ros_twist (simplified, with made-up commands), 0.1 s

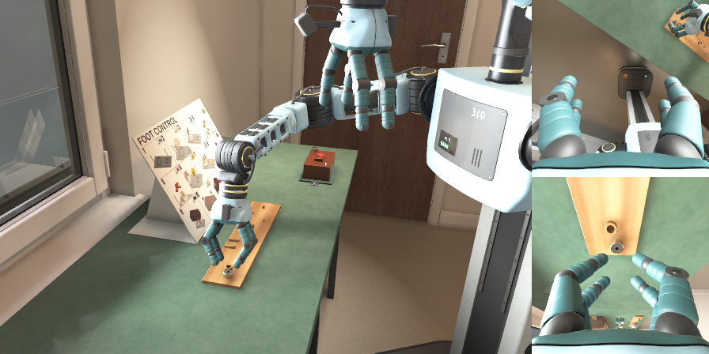R 605 -61 64, 13 27 -95, -89 46 1, 31, tips 19 -24 131, 19 24 131, -19 23 131, -19 -23 131. L 469 188 452, 0 0 -100, 0 -100 0, 112, tips 19 66 131, 19 -66 131, -19 -66 131, -19 66 131. Base. Camera 760 778 617, -25 -89 -39, -97 26 2

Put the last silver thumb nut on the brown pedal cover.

right_twist: {linear: {x: 0.005, y: 0.012, z: -0.018}, angular: {x: 0.00, y: 0.00, z: 0.00}}
right_gripper: {position: 0.031}
right_thumb: {thumb_x: 0.000, thumb_y: 0.000, thumb_z: 0.000}
right_index: {index_x: 0.000, index_y: 0.000, index_z: 0.000}
right_middle: {middle_x: 0.000, middle_y: 0.000, middle_z: 0.000}
right_ring: {ring_x: 0.000, ring_y: 0.000, ring_z: 0.000}
left_twist: {linear: {x: 0.000, y: 0.000, z: 0.000}, angular: {x: 0.00, y: 0.00, z: 0.00}}
left_gripper: {position: 0.112}
left_thumb: {thumb_x: 0.000, thumb_y: 0.000, thumb_z: 0.000}
left_index: {index_x: 0.000, index_y: 0.000, index_z: 0.000}
left_middle: {middle_x: 0.000, middle_y: 0.000, middle_z: 0.000}
left_ring: {ring_x: 0.000, ring_y: 0.000, ring_z: 0.000}
cmd_vel: {linear: {x: 0.000, y: 0.000}, angular: {z: 0.00}}
